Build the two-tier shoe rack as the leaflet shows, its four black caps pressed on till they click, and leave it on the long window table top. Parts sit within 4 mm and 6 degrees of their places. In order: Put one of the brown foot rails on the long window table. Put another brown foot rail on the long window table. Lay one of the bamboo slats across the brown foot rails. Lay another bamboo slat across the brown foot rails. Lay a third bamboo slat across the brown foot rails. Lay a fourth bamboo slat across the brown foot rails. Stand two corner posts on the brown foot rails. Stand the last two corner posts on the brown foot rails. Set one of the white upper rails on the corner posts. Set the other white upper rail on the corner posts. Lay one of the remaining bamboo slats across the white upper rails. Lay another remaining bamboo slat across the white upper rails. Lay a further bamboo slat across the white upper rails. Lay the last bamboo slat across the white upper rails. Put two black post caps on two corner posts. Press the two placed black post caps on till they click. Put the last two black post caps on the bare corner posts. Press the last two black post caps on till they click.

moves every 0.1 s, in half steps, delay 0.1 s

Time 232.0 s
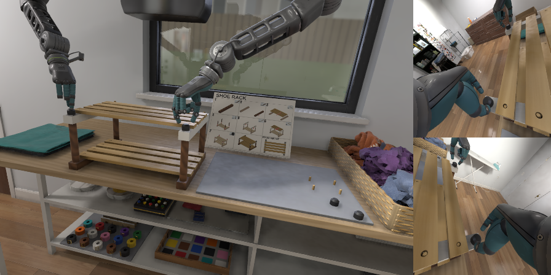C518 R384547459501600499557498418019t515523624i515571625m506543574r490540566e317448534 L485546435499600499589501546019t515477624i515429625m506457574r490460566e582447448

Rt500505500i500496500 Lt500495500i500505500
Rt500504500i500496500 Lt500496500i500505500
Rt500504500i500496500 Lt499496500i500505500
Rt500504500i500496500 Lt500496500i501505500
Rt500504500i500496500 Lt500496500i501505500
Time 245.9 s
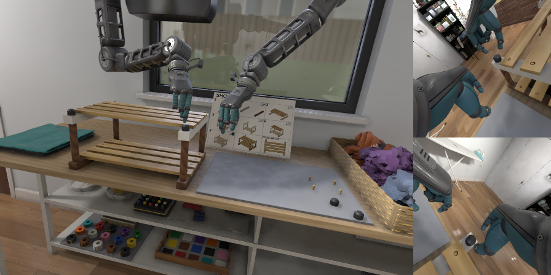C518 R485544433500600499521499402023t515520624i515574625m506543574r490540566e407508512 L521553438500600498564502577023t515480624i515426625m506457575r490460566e599438464

B500549499
B500555499
B500560500
B500564500
B500568500
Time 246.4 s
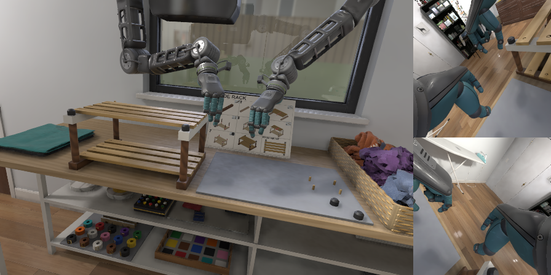C518 R510544426500600499520499402023t515520624i515574625m506543574r490540566e432508506 L546553432499600498564502576023t515480624i515426625m506457575r490460566e623438457

B501572499
B500574499
B500576499
B500576499
B500576499
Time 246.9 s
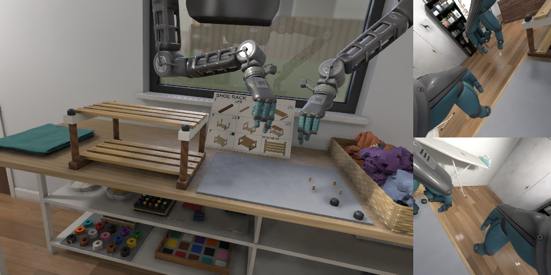C518 R546544418500600499520499402023t515520624i515574625m506543574r490540566e468508498 L582553424500600499565501576023t515480624i515426625m506457575r490460566e659438448

B500575499
B500573500
B500570500
B500566500
B500562499
